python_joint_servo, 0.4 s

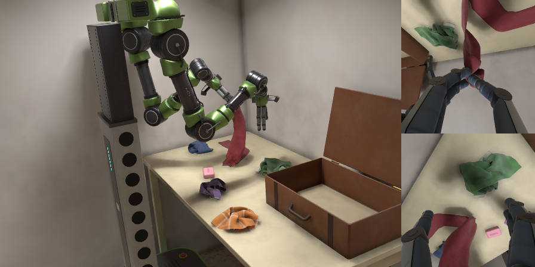R joints -5 9 113 26 -87 144, 551 -132 242, 7 0 -100, -67 -74 -5, 126, tips 0 -75 146, 12 74 147, -12 74 147. L joints -49 3 135 -59 -111 -84, 445 -1 353, 58 -22 -78, 36 93 1, 0, tips 0 8 146, 12 -4 147, -12 -4 147. Torso joints 711. Base. Camera -457 -1692 815, 38 87 -31, 90 -42 -9
right.servo_j([-0.089, 0.164, 1.975, 0.447, -1.520, 2.506])
right.gripper.move(0.126)
right.move_thumb(0.000, -0.075, 0.146)
right.move_index(0.012, 0.074, 0.147)
right.move_middle(-0.012, 0.074, 0.147)
left.servo_j([-0.859, 0.049, 2.349, -1.024, -1.932, -1.460])
left.gripper.move(0.000)
left.move_thumb(0.000, 0.008, 0.146)
left.move_index(0.012, -0.004, 0.147)
left.move_middle(-0.012, -0.004, 0.147)
torso.move(0.711)
base.move(0.000, 0.000, 0.000)

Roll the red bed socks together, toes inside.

right.move_thumb(0.000, -0.075, 0.145)
right.move_index(0.012, 0.073, 0.147)
left.servo_j([-0.763, 0.032, 2.315, -0.951, -1.932, -1.476])
left.move_thumb(0.000, -0.009, 0.137)
left.move_index(0.012, 0.010, 0.140)
left.move_middle(-0.012, 0.009, 0.141)
